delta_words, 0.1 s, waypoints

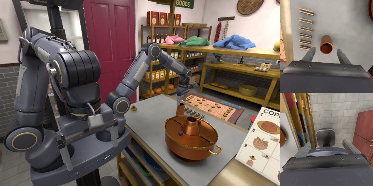R -124 286 270, 0 100 0, -79 0 -61, 110. L 307 464 907, 0 100 0, -73 0 -68, 74. Base. Camera 1458, 0 40 92, 100 1 0

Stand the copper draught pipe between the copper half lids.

R right 0 tipaway 0 L left 1 down 17 near 1 B500500500
